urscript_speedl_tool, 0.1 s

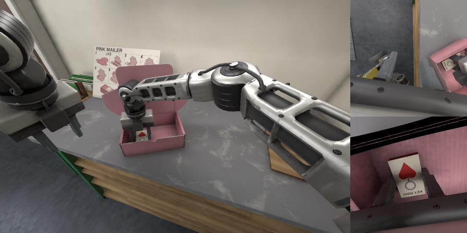R -136 400 360, 0 100 0, 98 0 19, 49. L -255 228 200, -19 98 12, 53 0 85, 44. Base. Head -11 39. Camera 1218, 0 63 78, 100 0 0

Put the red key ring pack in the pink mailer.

speedl(in_tool([-0.002, -0.002, 0.005, 0.00, 0.00, 0.00]), a=5) # right
rq_move(117) # right
speedl(in_tool([0.000, 0.000, 0.000, 0.00, 0.00, 0.00]), a=5) # left
rq_move(154) # left
set_base([0.000, 0.000, 0.00])
set_head([0.00, 0.00])
